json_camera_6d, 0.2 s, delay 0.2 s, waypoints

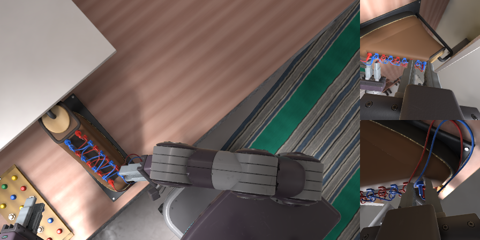R -153 154 1313, -86 13 50, 46 61 64, 21. L -368 216 1147, 14 -78 61, -47 -60 -65, 20. Base. Camera 2266, 0 -12 -99
{"right": {"position": [-0.153, 0.154, 1.313], "rotation": [0.228, -0.780, 0.583, 0.465, 0.613, 0.639], "gripper": 0.021}, "left": {"position": [-0.368, 0.216, 1.147], "rotation": [-0.872, 0.198, 0.447, -0.469, -0.597, -0.650], "gripper": 0.020}, "base": [0.000, 0.000, 0.000]}

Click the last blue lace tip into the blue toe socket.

{"right": {"position": [-0.137, 0.154, 1.301], "rotation": [0.228, -0.779, 0.584, 0.464, 0.614, 0.638], "gripper": 0.021}, "left": {"position": [-0.368, 0.216, 1.147], "rotation": [-0.871, 0.201, 0.448, -0.471, -0.600, -0.647], "gripper": 0.020}, "base": [0.000, 0.000, 0.000]}
